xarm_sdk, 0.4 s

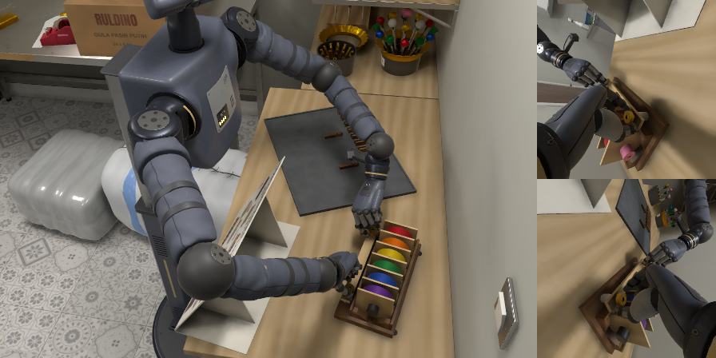R 478 -175 80, 43 10 -90, -22 97 0, 18, tips 15 22 125, 16 67 125, 7 44 68, -9 40 60, -22 40 54. L 502 24 77, 39 -18 -90, 44 90 1, 14, tips 15 -28 124, 16 -70 125, 7 -43 68, -10 -40 60, -21 -39 54. Base. Camera 569 -931 1170, -25 67 -69, 95 31 -4
right.set_servo_cartesian([478.1, -174.9, 80.3, 180.0, 26.3, -167.0])
right.set_gripper_position(158)
right.move_thumb(14.6, 22.4, 124.8)
right.move_index(15.6, 66.8, 124.7)
right.move_middle(6.7, 43.6, 67.6)
right.move_ring(-9.5, 39.8, 59.9)
right.move_little(-21.5, 39.7, 54.5)
left.set_servo_cartesian([502.3, 24.4, 76.7, 179.4, 25.5, 153.5])
left.set_gripper_position(121)
left.move_thumb(15.2, -28.2, 124.3)
left.move_index(16.3, -70.4, 125.4)
left.move_middle(6.5, -43.4, 67.5)
left.move_ring(-9.6, -39.8, 59.6)
left.move_little(-21.3, -39.1, 54.0)
base.move(0.0, 0.0, 0.0)

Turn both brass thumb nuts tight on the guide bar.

right.set_servo_cartesian([478.9, -177.2, 80.5, 180.2, 26.4, -143.0])
right.set_gripper_position(88)
right.move_thumb(14.7, 29.6, 124.7)
right.move_index(14.7, 66.0, 125.7)
right.move_middle(5.7, 43.6, 74.6)
right.move_ring(-9.5, 39.8, 65.9)
right.move_little(-21.5, 38.8, 59.5)
left.set_servo_cartesian([502.1, 21.8, 78.3, 180.2, 25.8, 185.7])
left.set_gripper_position(0)
left.move_thumb(15.2, -31.8, 123.3)
left.move_index(15.6, -68.0, 124.4)
left.move_middle(6.5, -43.3, 73.5)
left.move_ring(-9.5, -39.7, 65.6)
left.move_little(-21.4, -39.0, 58.7)
